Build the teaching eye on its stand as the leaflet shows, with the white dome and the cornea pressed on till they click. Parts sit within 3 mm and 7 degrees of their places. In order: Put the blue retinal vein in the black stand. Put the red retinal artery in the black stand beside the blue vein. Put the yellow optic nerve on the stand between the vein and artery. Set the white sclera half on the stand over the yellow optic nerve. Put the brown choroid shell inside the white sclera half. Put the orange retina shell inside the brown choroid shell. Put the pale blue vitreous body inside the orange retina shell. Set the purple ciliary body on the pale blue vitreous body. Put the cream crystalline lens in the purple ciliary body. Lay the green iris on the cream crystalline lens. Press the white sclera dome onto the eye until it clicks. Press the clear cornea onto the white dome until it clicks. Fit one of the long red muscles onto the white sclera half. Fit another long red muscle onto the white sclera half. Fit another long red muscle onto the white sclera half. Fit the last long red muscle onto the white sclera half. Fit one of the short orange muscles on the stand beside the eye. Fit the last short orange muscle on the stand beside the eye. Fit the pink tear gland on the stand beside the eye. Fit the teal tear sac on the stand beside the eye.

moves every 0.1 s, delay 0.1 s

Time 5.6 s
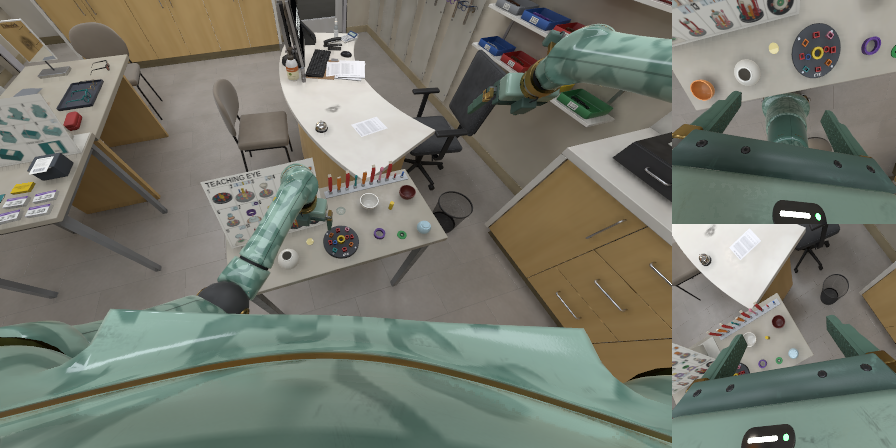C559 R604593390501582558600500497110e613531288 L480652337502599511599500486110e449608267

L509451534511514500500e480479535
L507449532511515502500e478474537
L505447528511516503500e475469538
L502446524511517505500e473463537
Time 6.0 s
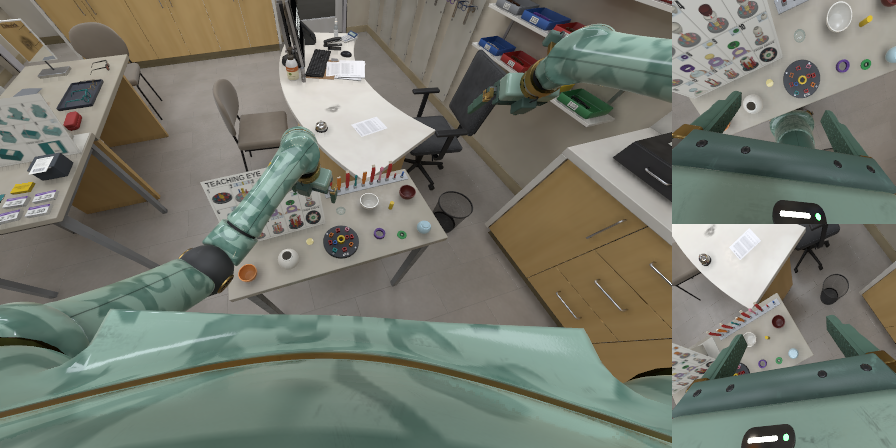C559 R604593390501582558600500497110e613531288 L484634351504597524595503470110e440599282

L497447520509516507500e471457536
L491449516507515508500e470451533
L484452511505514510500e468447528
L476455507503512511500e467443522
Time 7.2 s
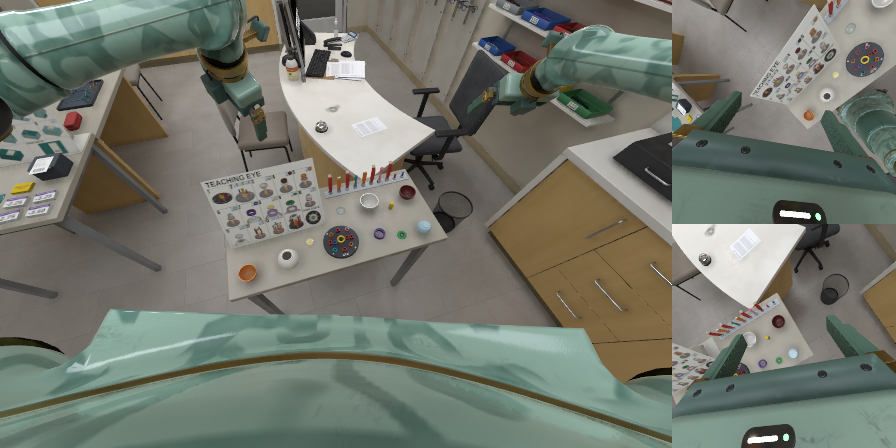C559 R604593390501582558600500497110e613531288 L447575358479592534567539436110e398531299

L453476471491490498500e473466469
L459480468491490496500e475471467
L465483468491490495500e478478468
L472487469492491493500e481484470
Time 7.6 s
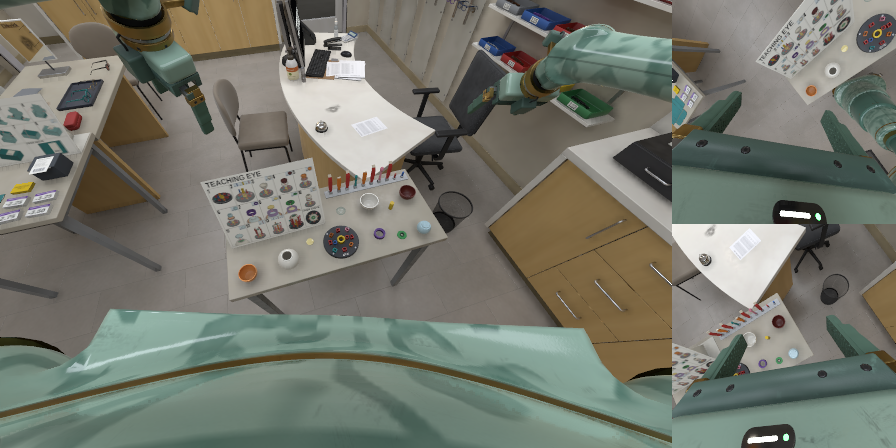C559 R604593390501582558600500497110e613531288 L426565346478596519576529442110e386516285

L478489470493492492500e483488471
L484491473494492492500e485492474
L488494476494494492500e488496478
L492495479495495492500e490498482
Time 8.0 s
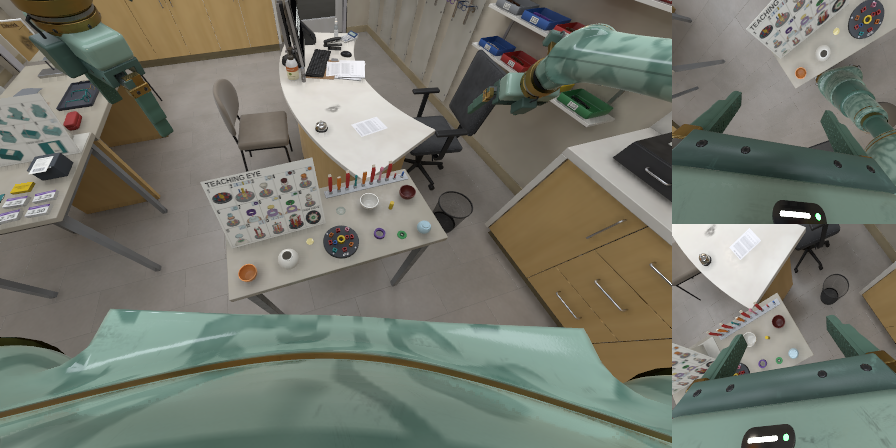C559 R604592390501582558600500497110e613531288 L417561335486599509584516449110e378511272

L495496483496496493500e492499485
L497497488497497495500e495499489
R500500499 L499498492498498496500e497500493
L500498495
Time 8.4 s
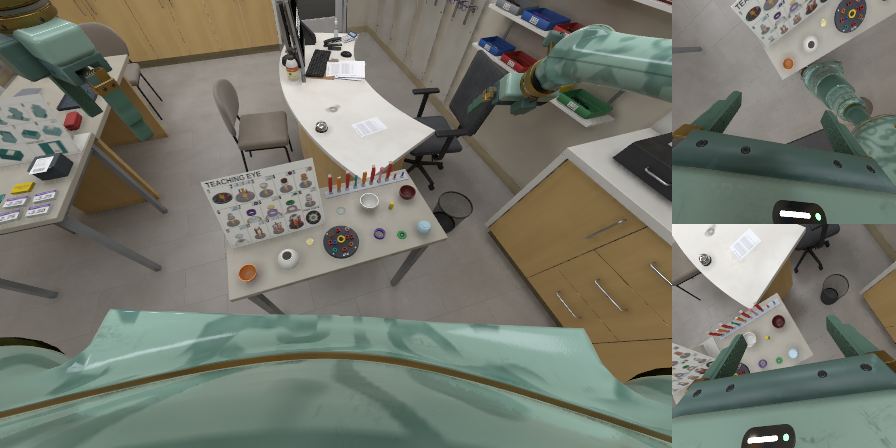C559 R604593390501582558600500497110e613531288 L414559326497600502589503454110e375511265

hold
hold
hold
B501496505
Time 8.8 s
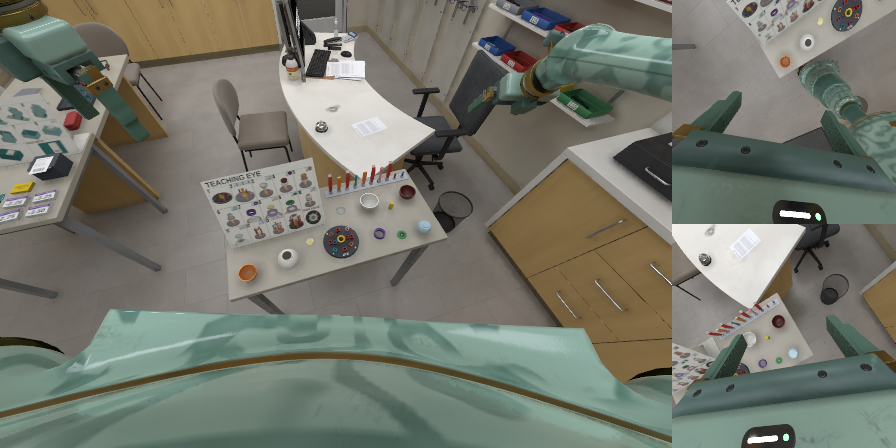C559 R604592390501582558600500497110e614531288 L414558325500600500589500455110e374511264

B505486518
B509473535
B513461550
B517453560
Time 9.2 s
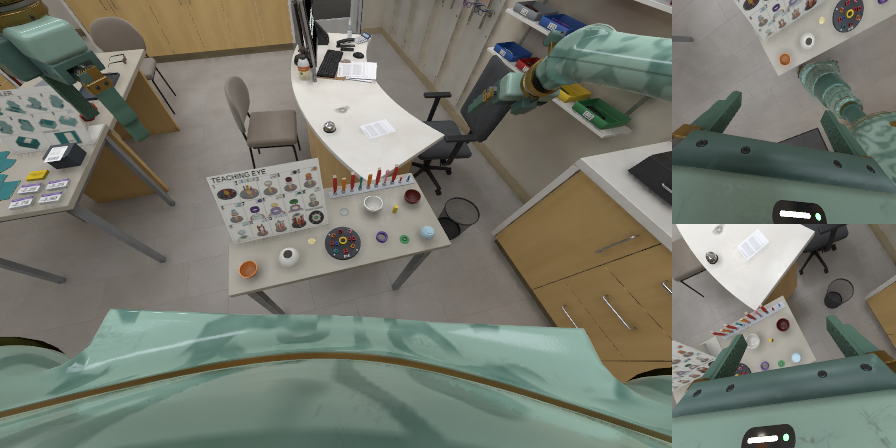C559 R604592390502582558600500497110e614531285 L414559325500600501589500455110e374511267

B519450565
L501500501 B518452564
B515458556
B512467544
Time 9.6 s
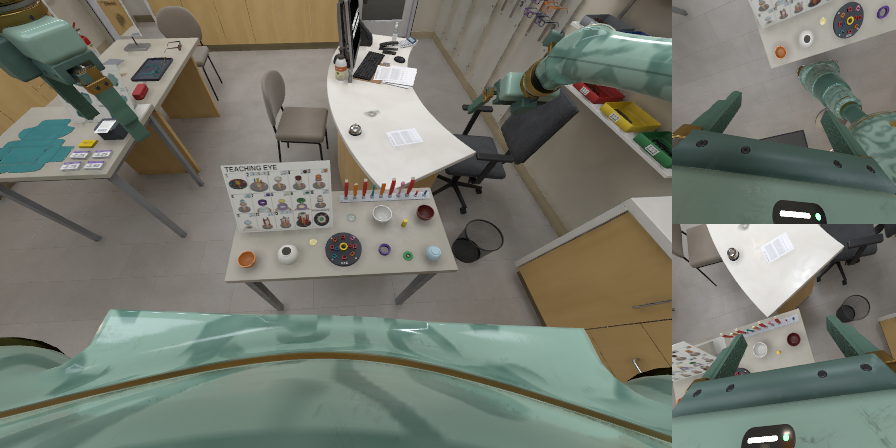C559 R604593390501582558600501497110e611531284 L413558325500600500589501455110e371511266

B507478528
B503491512
hold
hold
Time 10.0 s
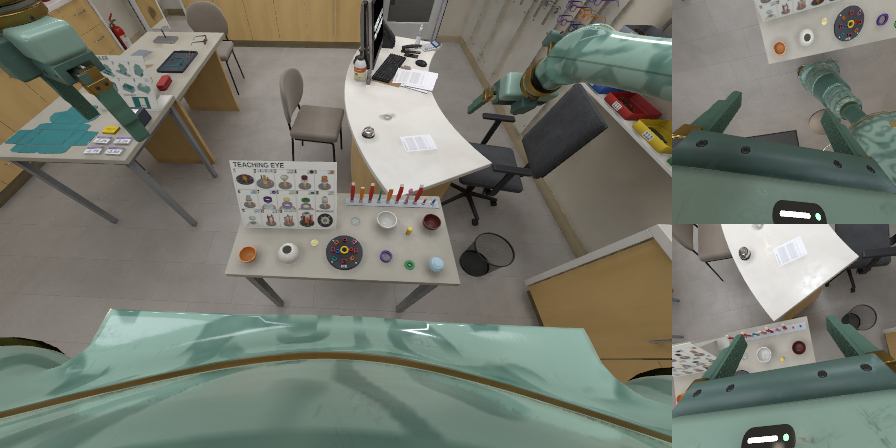C559 R604593389501582557600500497110e612531287 L413558325500600500589501455110e373511264

hold
hold
hold
hold
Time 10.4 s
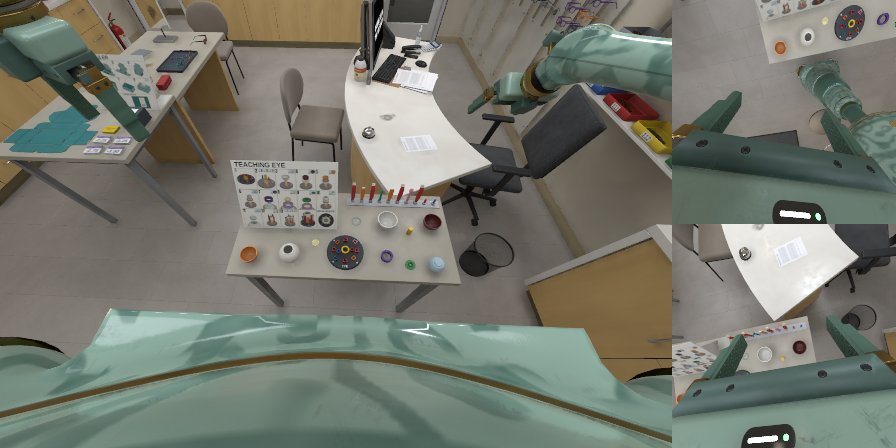C559 R604592389501582558600500497110e614531288 L414558325500600500589500455110e374511264

hold
hold
hold
R500502500 L500501500
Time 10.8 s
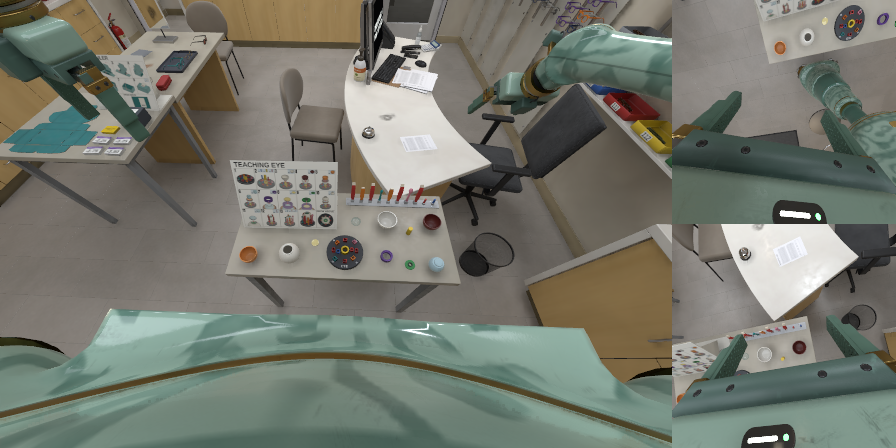C559 R604592390501582558600500497110e614531288 L414558325500600500589500455110e374511264

R501505500e502510499 L501504500e499507501
R501508499e503517498 L501508499e499513501
R501511499e503520498 L500512499e500516501
R500514499e502521499 L500514500e500517501
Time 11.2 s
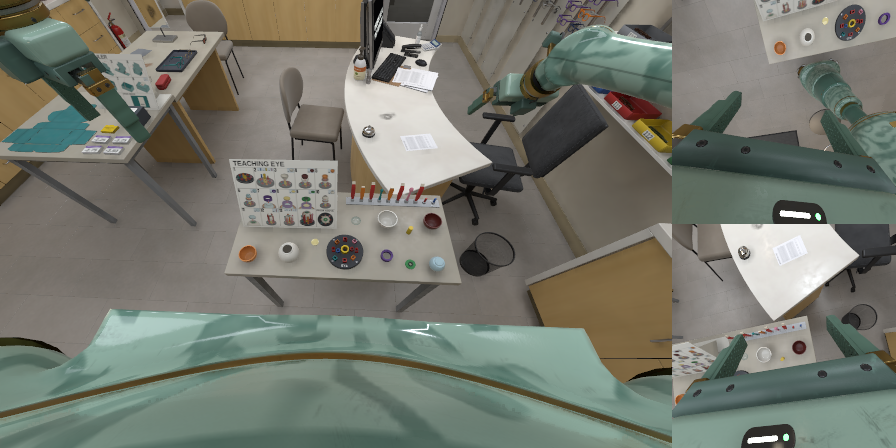C559 R604593389501582558600500497110e614532287 L414559325500600500589500455110e373511264

R500517500e502523499 L500517500e500520501
R500520500e501527499 L500520499e499523501
R501523500e501528499 L500523499e499524501
R500525500e501528500 L500525500e499525501
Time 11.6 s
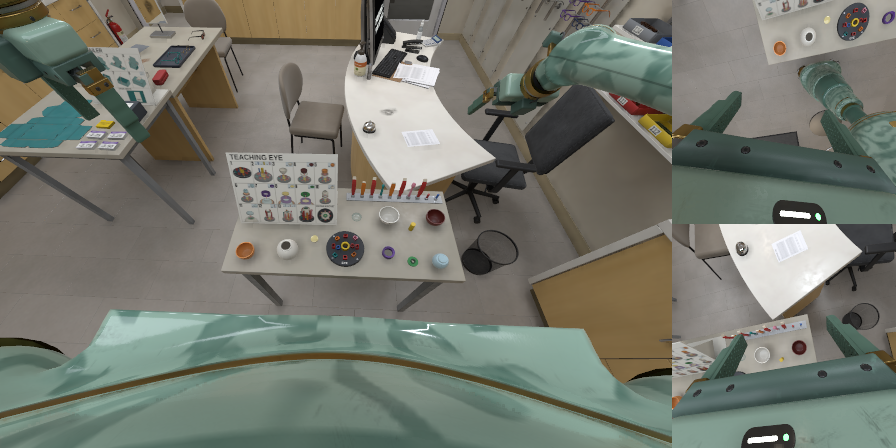C559 R604593389501582558600500497110e615535287 L414559324500600500589500455110e373512264

R500525499e501529500 L500525500e499526501
R500523499e502527499 L500523500e499525501
R500522499e501526500 L500523499e499524501
R500519500e501524500 L500520499e499522501
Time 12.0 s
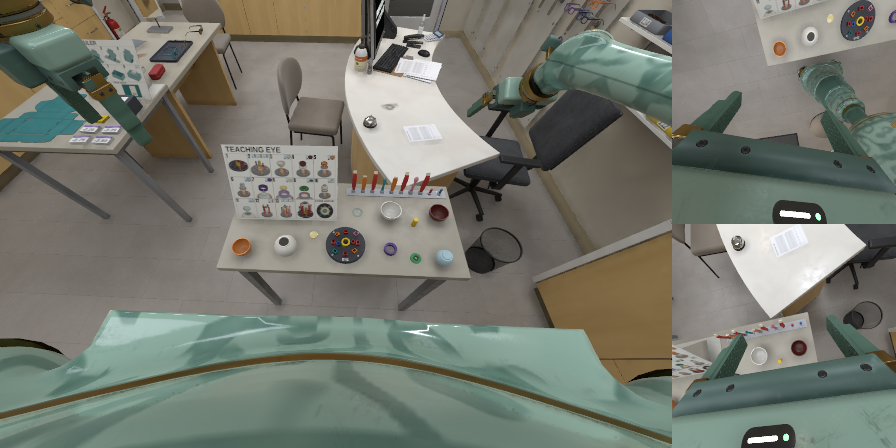C559 R604594389501582558600500497110e615537286 L414560324500600500589500455110e373513265

R500518500e501521500 L500517499e500520501
R500519500e501522500 L500518499e500521501
R500520499e501524500 L500521500e499523501
R500520499e501523500 L500520500e500522502
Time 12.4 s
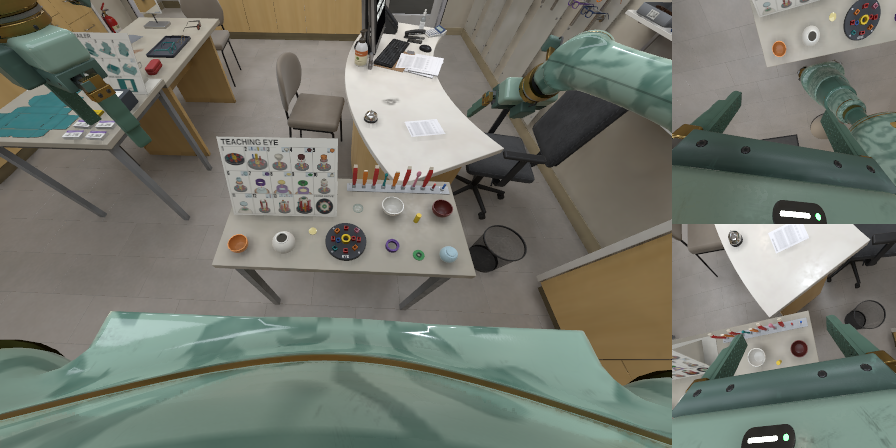C559 R604594388501582558600500497110e616539286 L414560323500600500589500455110e373514264

R500519500e501522500 L500519500e500521501
R500520500e501524500 L500520499e500522501
R500520499e502524500 L500520499e499522501
R500520499e502522500 L500519500e499521501
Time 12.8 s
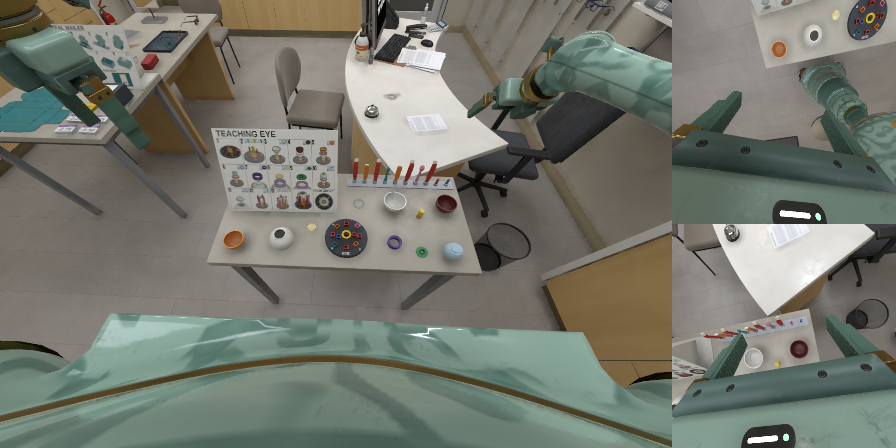C559 R604594387501582558600500497110e616540285 L413560323500600500589500455110e372515264

R500519500e501521501 L500520500e499521502
R500518500e501520501 L500518500e499520501
R500518500e502520501 L500518499e500520501
R500519499e502523501 L500519499e500522501
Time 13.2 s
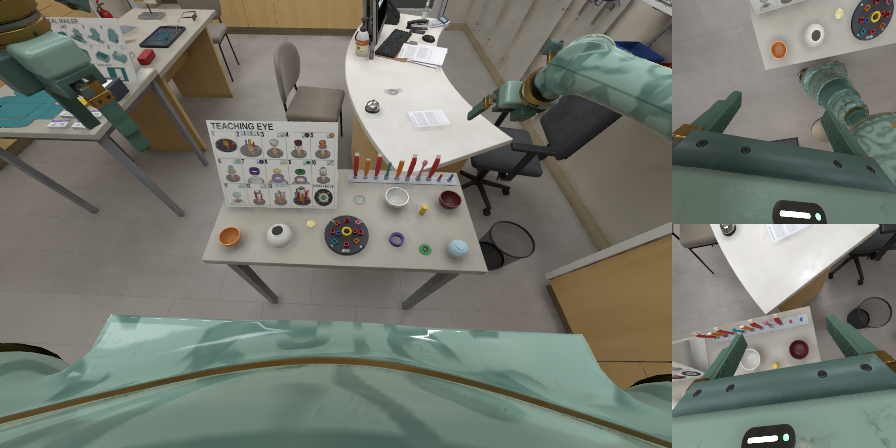C559 R604595386501582558600500497110e617541283 L414561322500600501589500455110e372516263

R500521499e502525501 L500521500e499524502
R500519500e502522501 L500519500e499521502
R500518500e502521501 L500518499e499520502
R500517499e502520501 L500517499e499519502
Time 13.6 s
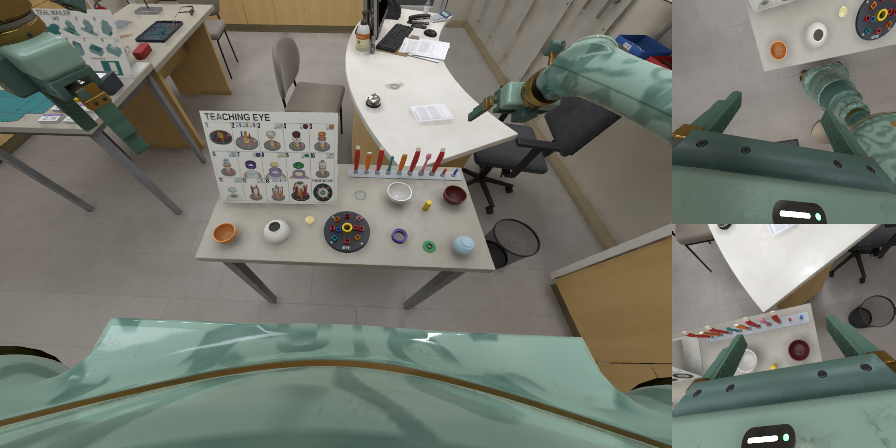C559 R604595385501582558600500497110e618543282 L413560320500600501589500455110e371517262

R500516499e502518501 L500516499e500518502
R500517500e502519501 L500517500e500519502
R500518500e502521501 L500518500499500500500e499521502
R500519500e502521501 L500518500e499521502
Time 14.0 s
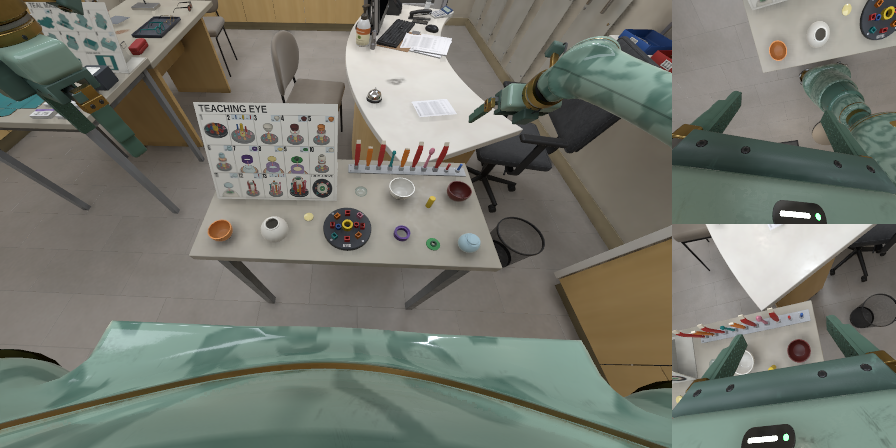C559 R604595383501582558600500497110e619543281 L413560318500600500589500455110e371517261

R500518500e502521501 L500519499e499520502
R501516499e502520501 L500517499e499519501
R500516499e502518501 L500515500e499518501
R500516499499500500500e502517501 L500515500e499518501
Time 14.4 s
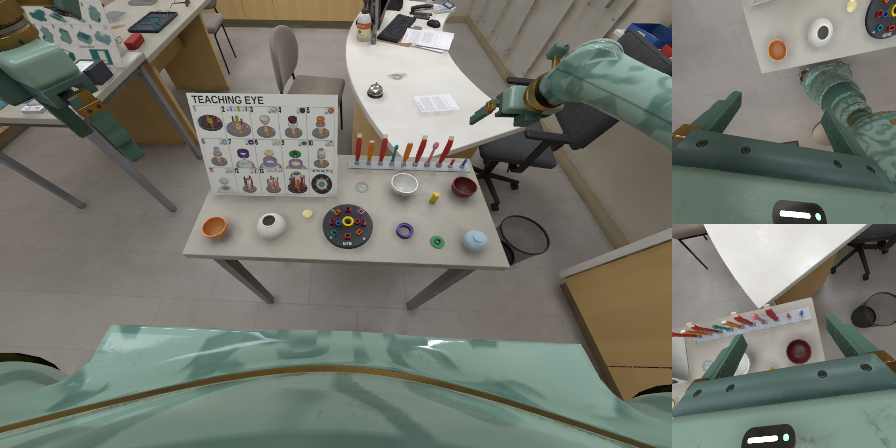C559 R604595381501582558600500497110e620545279 L413561316500600500589500455110e370519260

R500517500e503520502 L500517500e499520501
R500520500e503524501 L500520500e498524502
R500520500e504524500 L500520499e498524502
R500520499e504523500 L500520499e498524502
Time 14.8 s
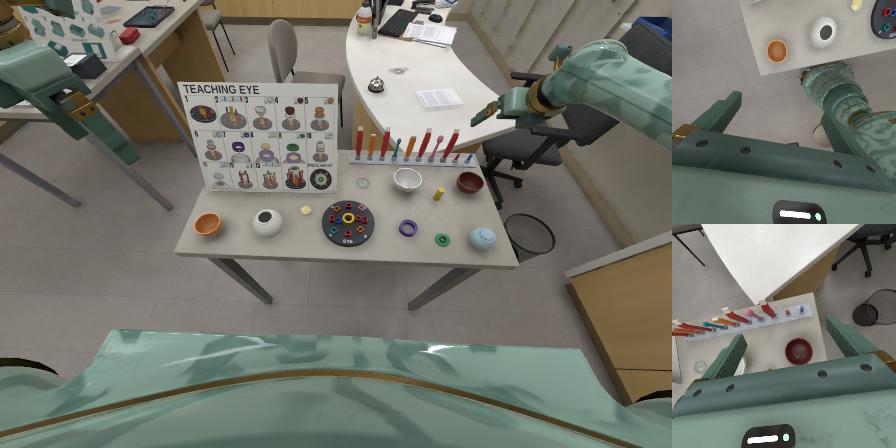C559 R603595379501582557600500497110e621546277 L413560314500600500589500455110e370520259

R500519499e504523500 L500520499e498524502
R500519500e504524501 L500520500e498524503
R500521500e504525501 L500521500e498525503
R500521500e504526501 L500521499e498526503
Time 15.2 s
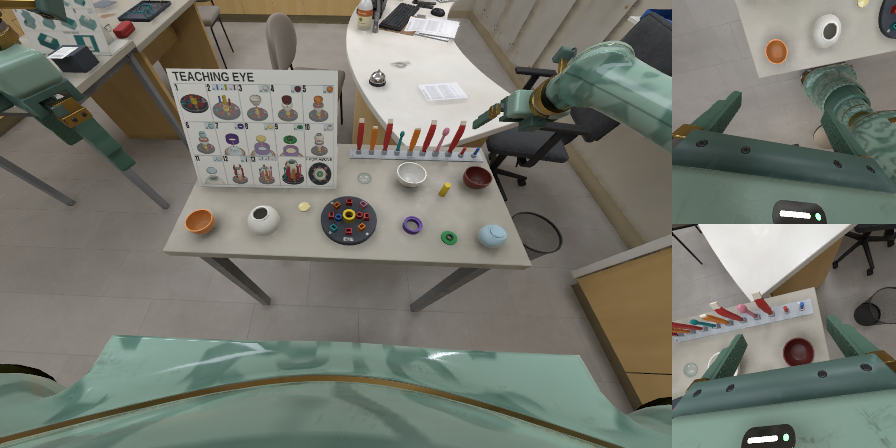C559 R603594375501582557600500497110e623546274 L413560311500600500589500455110e369520256

R500519499e504526500 L500519499e498526503
R500516499501500500500e504524500 L500517499e498524503
R500513500e504520501 L500514499e499521503
R500510500e503517501 L500510499e499517502
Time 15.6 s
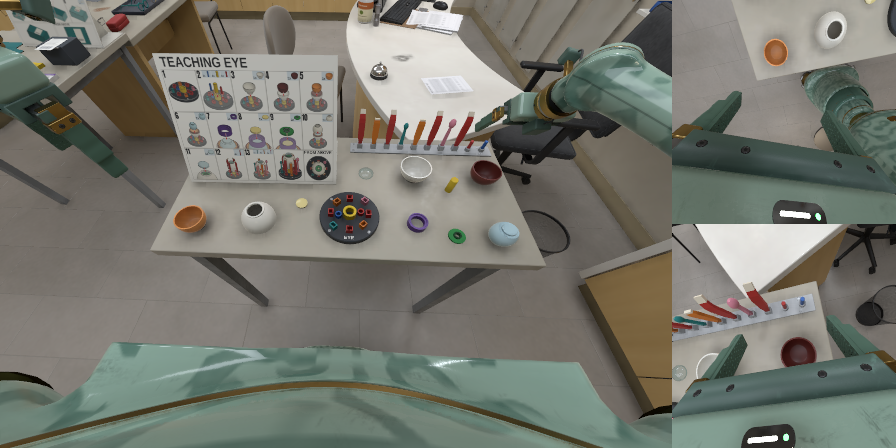C559 R603593372501582557600500497110e624548270 L413559307500600500589500455110e368522254

R500506499e501513501 L500507499e500512501
R500503499e500508500 L501504499501500500500e499507501
hold
L500500499
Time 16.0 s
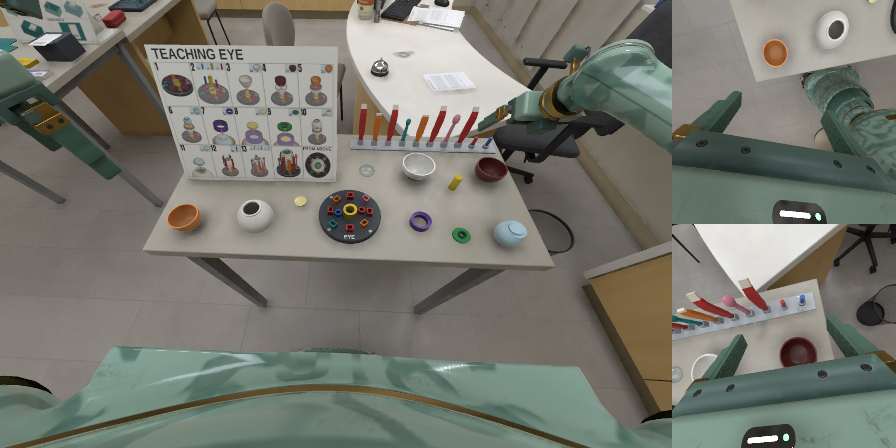C559 R603592370501582558600501497110e625550269 L413558305500600501589501455110e367524253

hold
hold
hold
R501495500
R503492503
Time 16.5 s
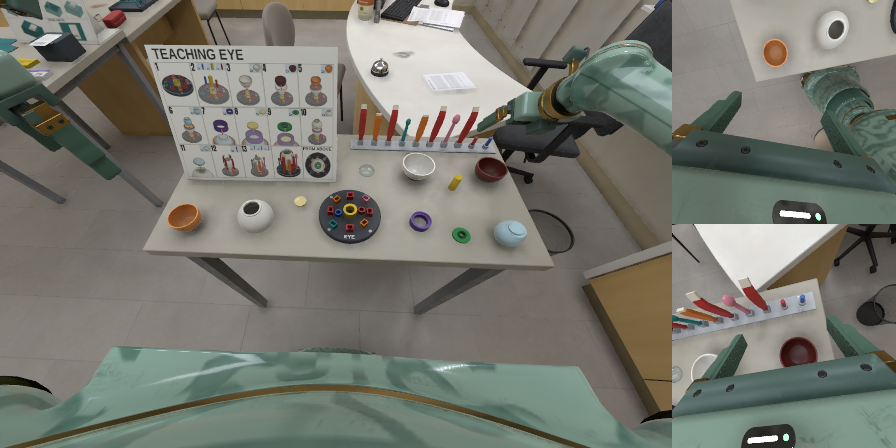C559 R603592370501582557600500497110e625550269 L413558305500600501589501455110e367524253

R508499509
R513511516500500499460
R519523522500501499460
R521530524500501500460
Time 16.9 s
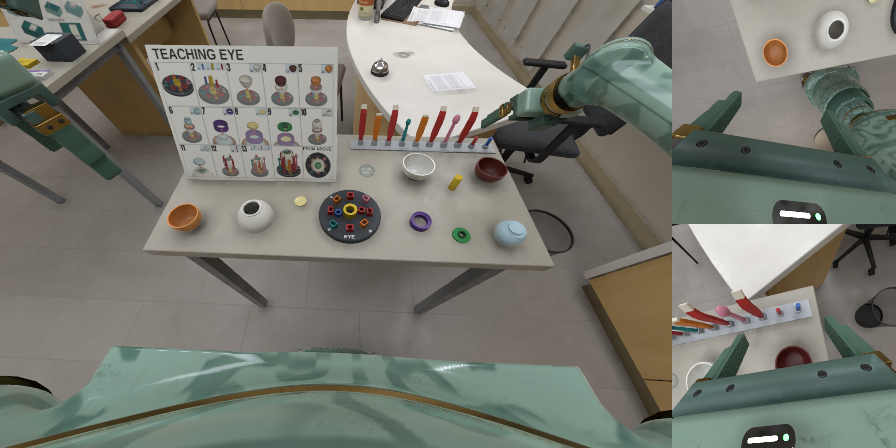C559 R607593375502582557600500497089e623550272 L413558305500600501589501455110e367524253

R515528517500500500460
R508522508500500499460
R504511503501500499485
hold
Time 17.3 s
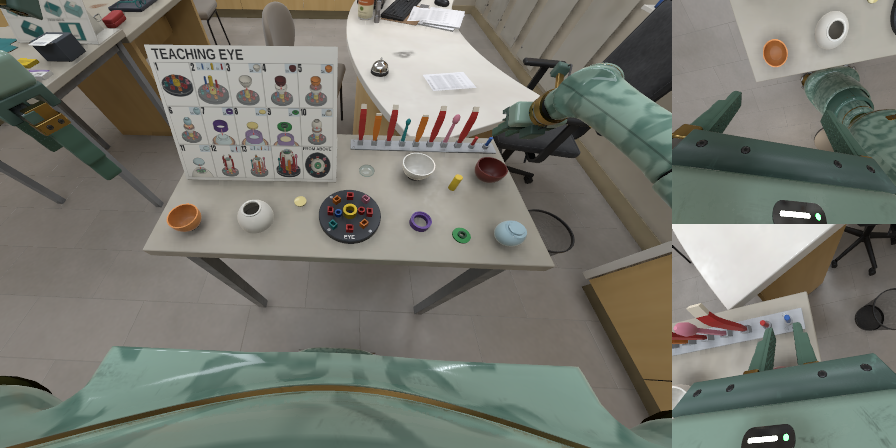C559 R613604382502582557600500497021e617555278 L413558305500600501589501455110e367524253

R501500499500501500500
R500500499
hold
R500501501
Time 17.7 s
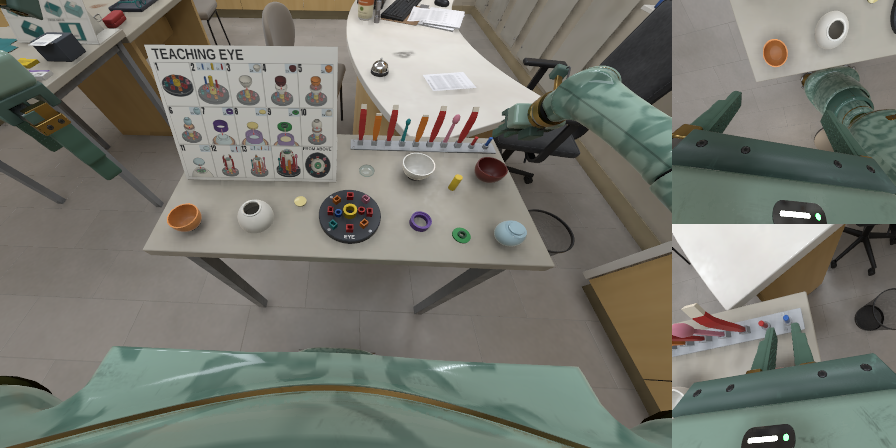C559 R613604382502582557600500496021e616555278 L413558305500600501589500455110e367524253

R503511506
R504521511
R503524514
R501520513
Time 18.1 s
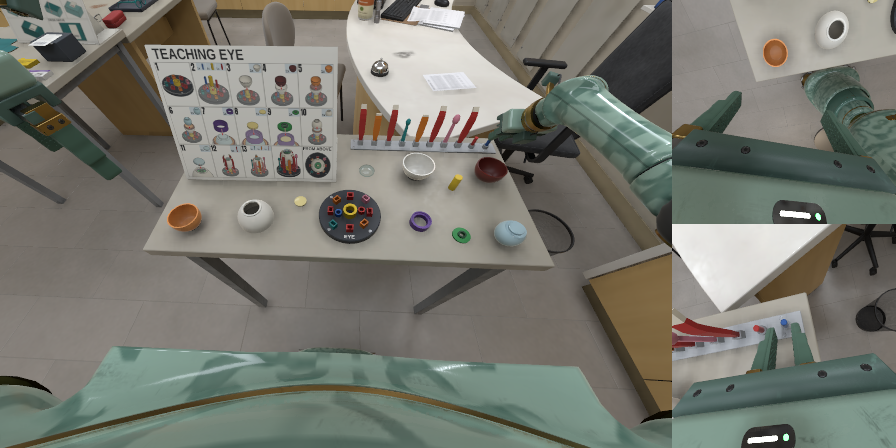C559 R614610385502582557600500497021e613557281 L413558305500600501589501455110e367524253

R500512508
R500504502500500500479
hold
hold
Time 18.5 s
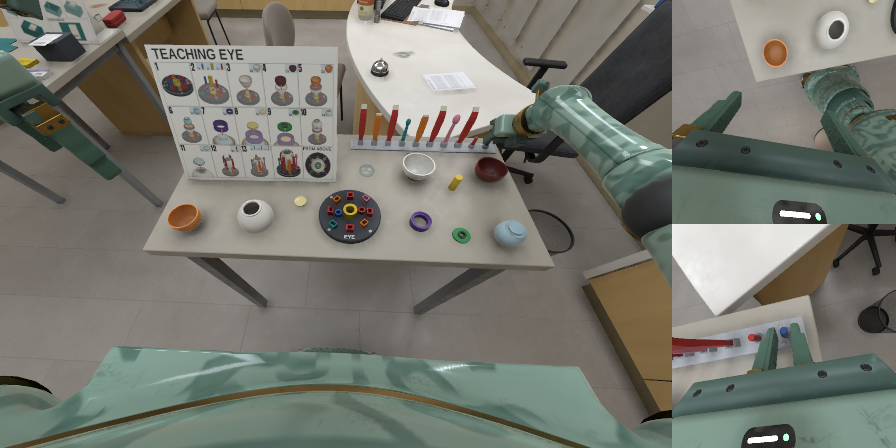C559 R614615388502582557600500497009e607559285 L413558305500600501589501455110e367524253

hold
R500498500
R500490500
R499481499
R495472496
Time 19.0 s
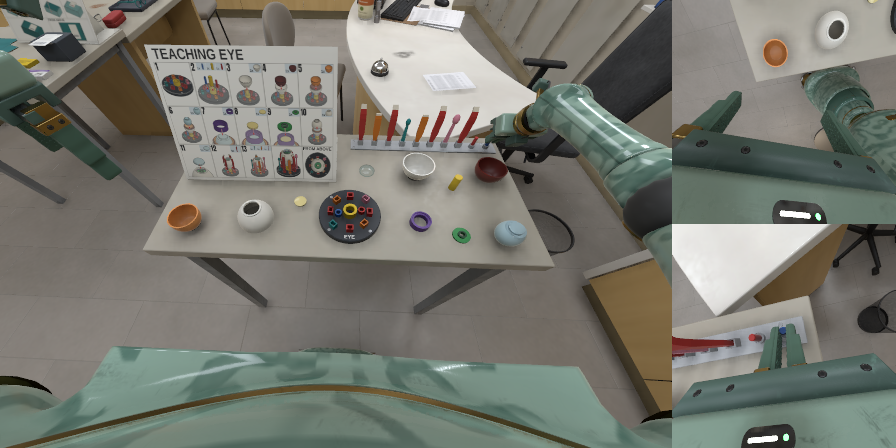C559 R614613388502582557600500497008e607559285 L413558305500600501589500455110e367524253

R487466493
R473470485
R460478478e520491484
R451488473e516494486
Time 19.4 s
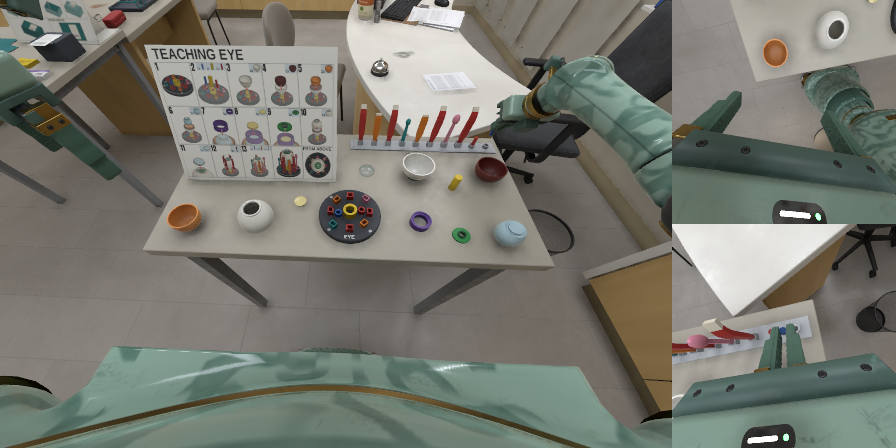C559 R608601385502582557600500496008e614555281 L413558305500600501589500455110e367524253

R447495471e510498490
R445499470
R445500470
R445500470
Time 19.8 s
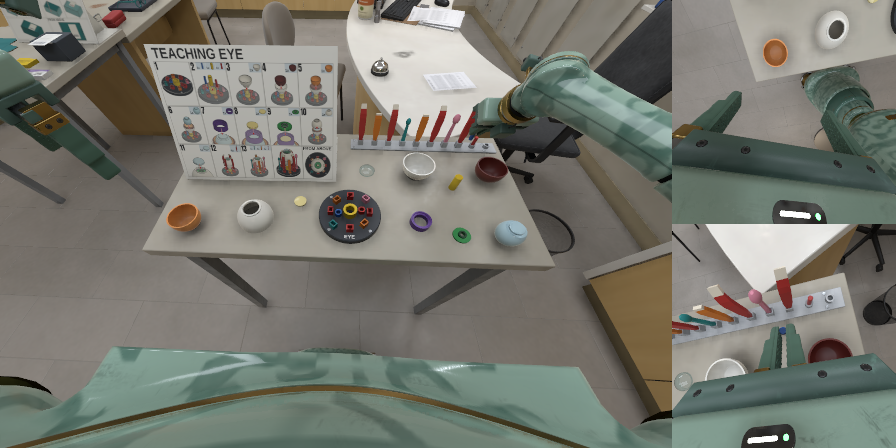C559 R587597372502582557600500496008e619553276 L413557305500600501589500455110e367524253

R444500470
R444500469
R445500470500500500500
R445500470
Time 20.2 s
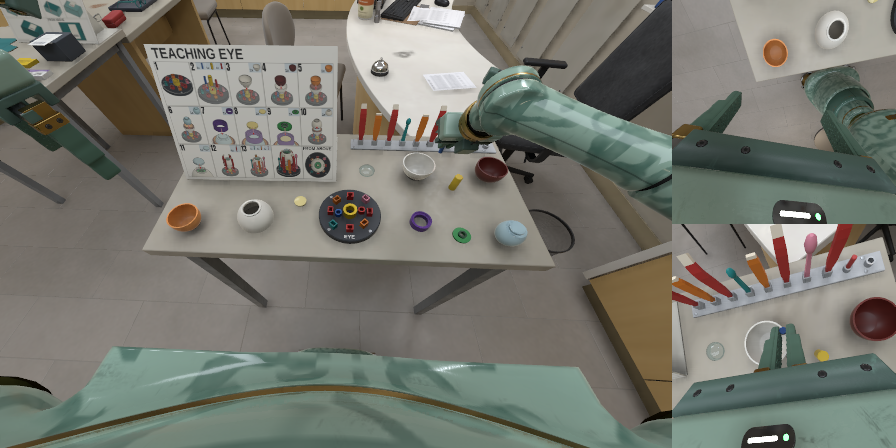C559 R566597361502582557600500496008e616554279 L413557305500600501589500455110e367524253

R444500470e476499521
R445499470e472499522
R445499470e467501523
R445499470
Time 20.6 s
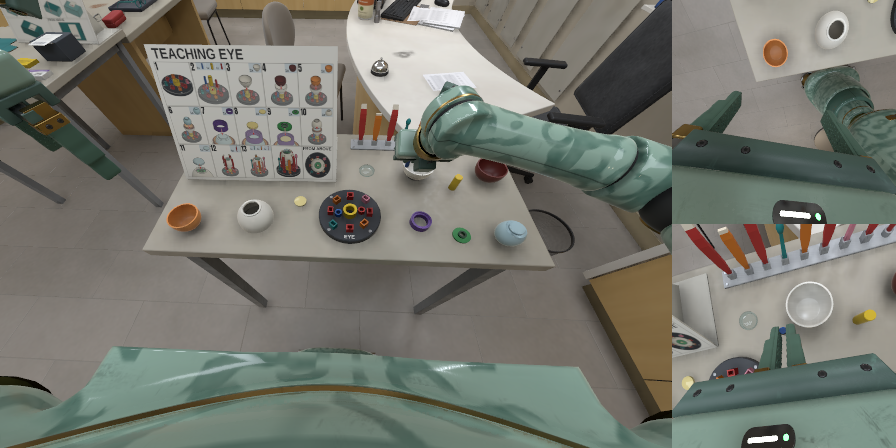C559 R540597346503582558600499496008e606555287 L413558305500600501589501455110e367524253

R446499470
R446499470
R447501471
R455508475
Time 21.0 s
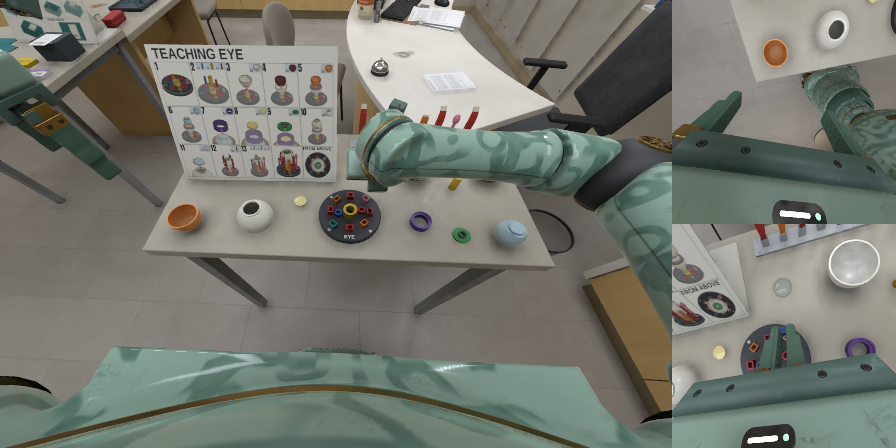C559 R516596333503582557600499496008e587555297 L413558305500600501589501455110e367524253

R465516480
R480521488
R492521494
R498513498
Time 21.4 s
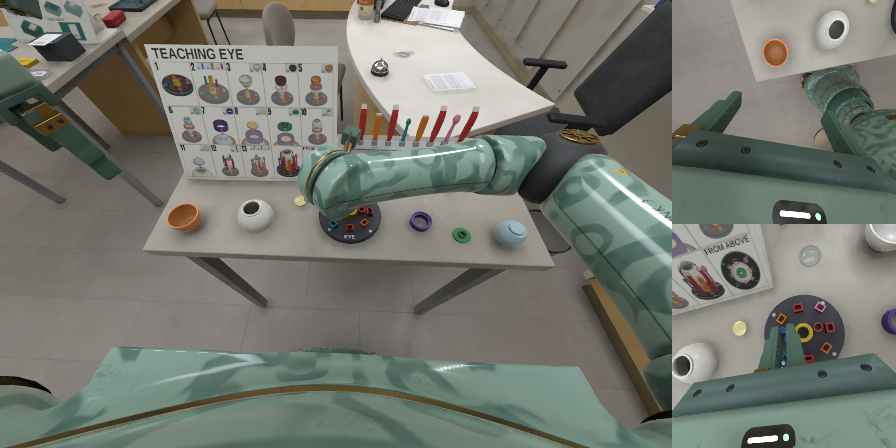C559 R501602324503582557600499496008e572557300 L413558305500600501589500455110e367524253

hold
hold
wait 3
R501499500
hold
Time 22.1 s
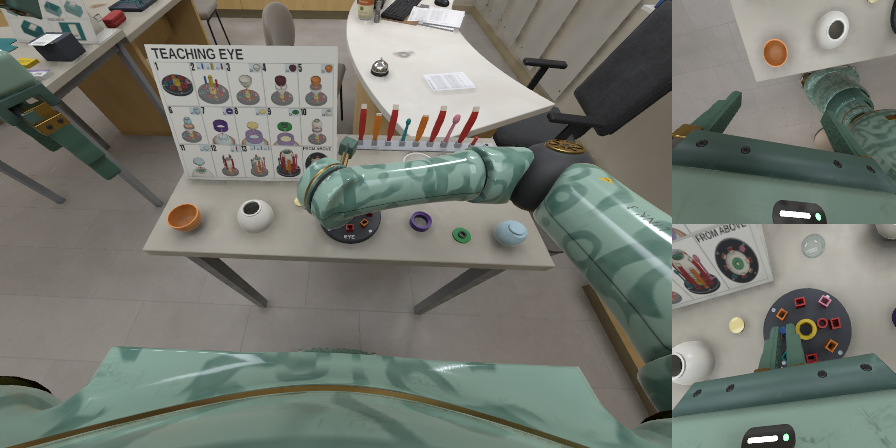C559 R500606324502582557600500496008e571559300 L413558305500600501589500455110e367524253

R501500500
hold
hold
R501500497
R502502494500500501500
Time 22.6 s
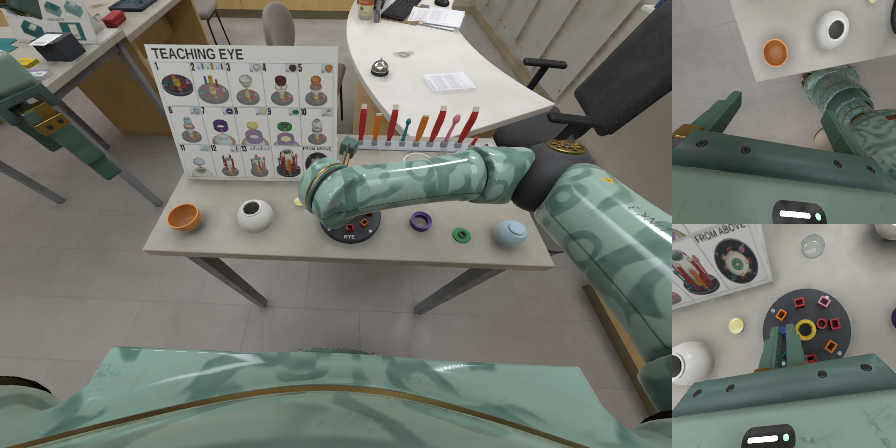C559 R501606324502582557600500496008e572560299 L413558305500600501589500455110e367524253

R502505496
R501509499
R501511500
R500511499
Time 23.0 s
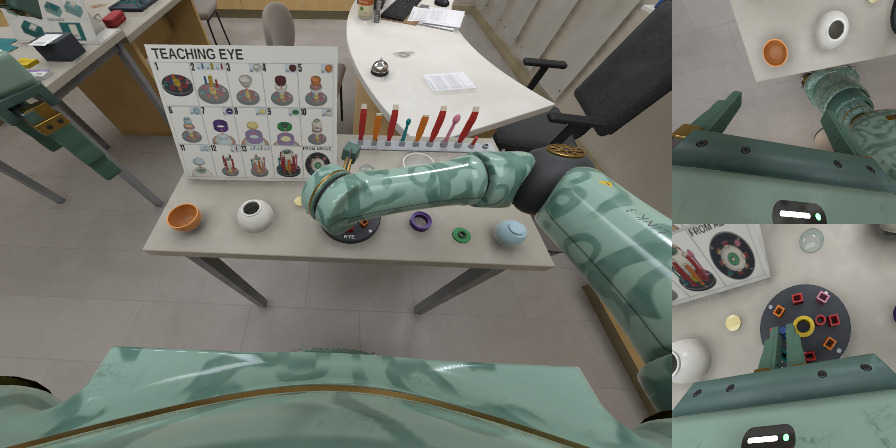C559 R501608322502582557600500496008e573561299 L413557305500600501589500455110e367524253

R500510499
R501510499
R501505500 L500500500
hold
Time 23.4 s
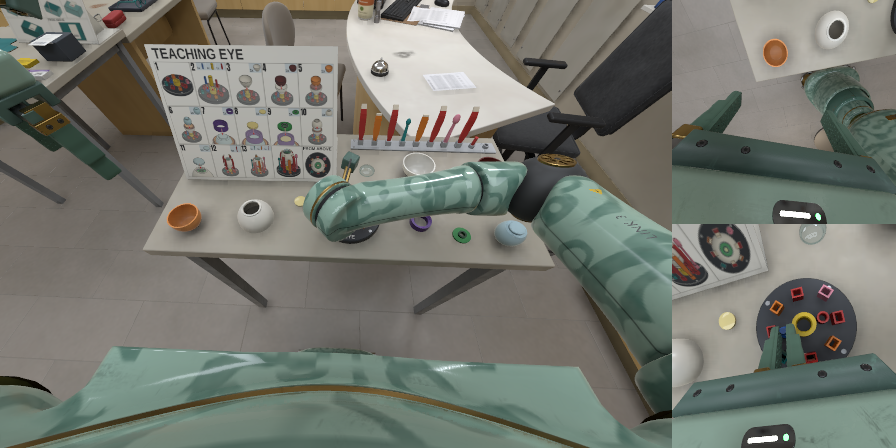C559 R501613322502582557600501497008e573564298 L413558305500600501589500455110e367524253

hold
R501501500499500500510
R501501500499500500509
R500500500
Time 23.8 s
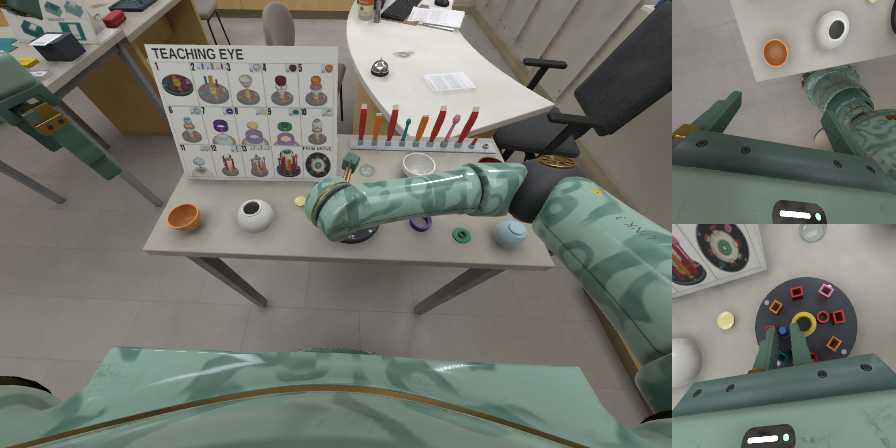C559 R502613322501582557600501497018e573564298 L413558305500600501589500455110e367524253

hold
R500493499
R501484500
R507478503
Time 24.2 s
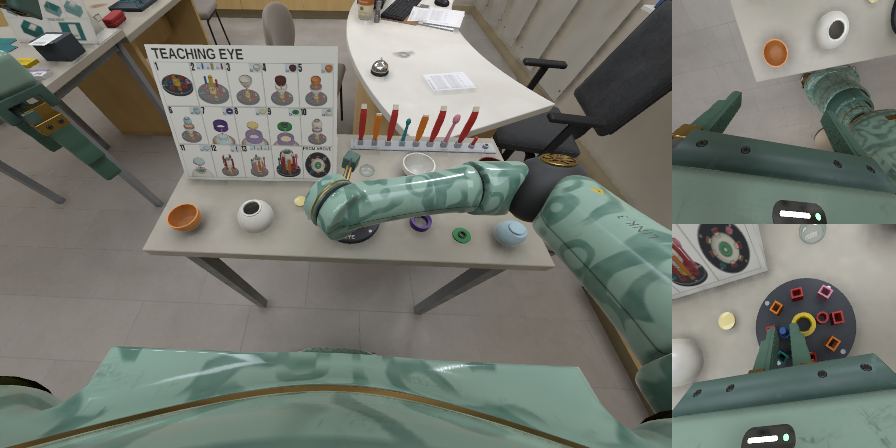C559 R502611322501582557600501497017e573564298 L413558305500600501589500455110e367524253

R517476509
R530481517
R544490524
R552496529
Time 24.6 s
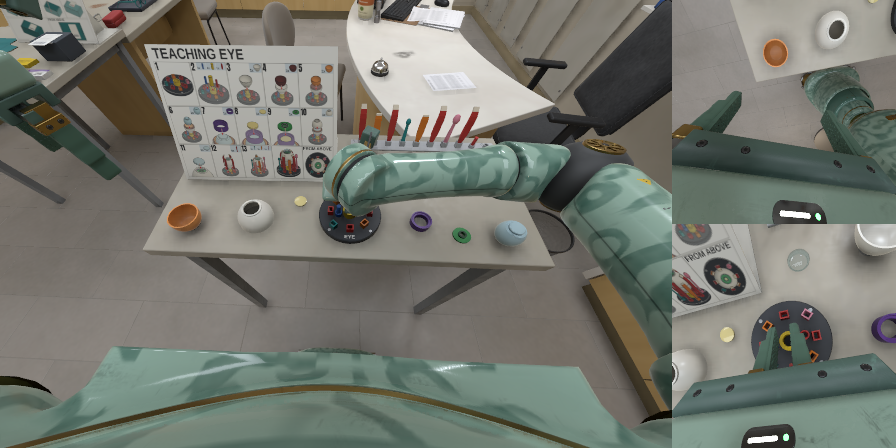C559 R509603327501582557600501497017e581558298 L413558305500600501589500455110e367524253

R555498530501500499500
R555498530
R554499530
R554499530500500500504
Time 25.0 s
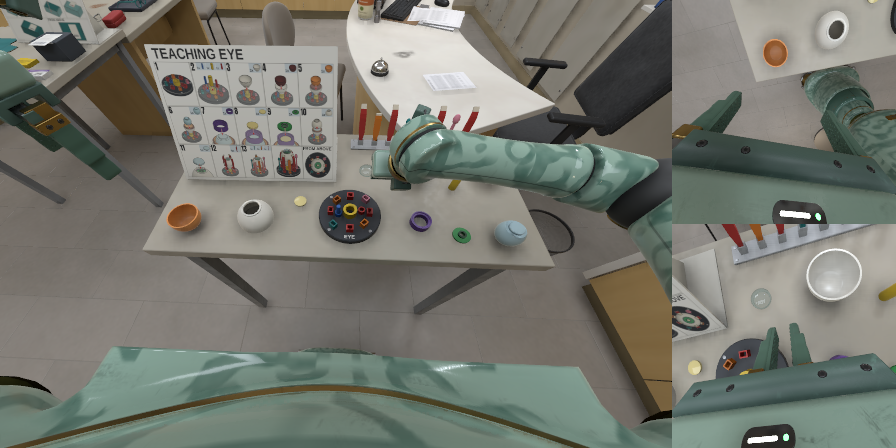C559 R534602342502582557600500497017e601557290 L413558305500600501589500455110e367524253

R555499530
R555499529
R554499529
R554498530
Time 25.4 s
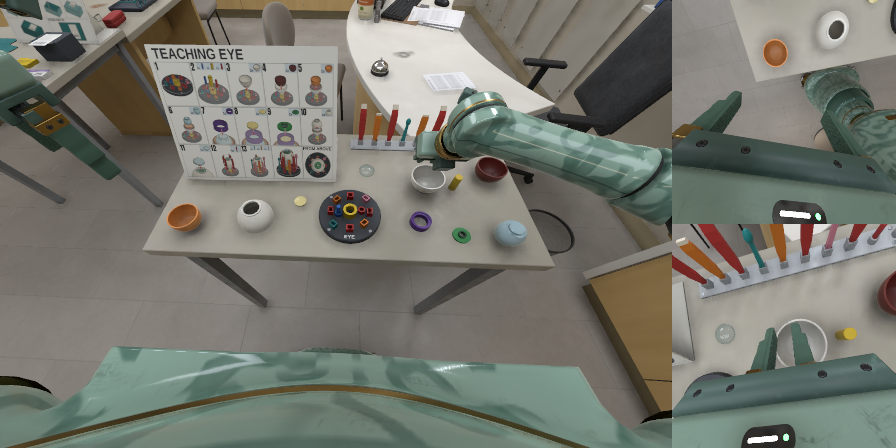C559 R555602353502582557600500497021e614556280 L413558305500600501589500455110e367524253

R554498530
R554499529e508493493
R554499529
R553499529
